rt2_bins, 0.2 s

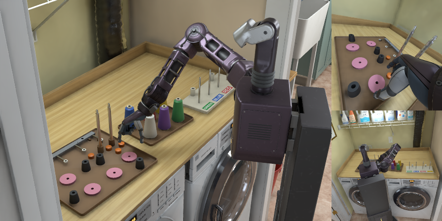R 499 -134 77, -5 37 -93, 99 12 0, 47, tips 13 -2 104, 13 80 105, 5 36 62, -8 34 55, -18 33 50. Base. Camera 107 1213 1054, 16 -84 -52, -98 -19 0

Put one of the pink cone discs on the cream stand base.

0 130 131 124 129 129 128 105 128 128 128 128 128 128 128 128 128 128 128 128 128 128 128 128 128 128
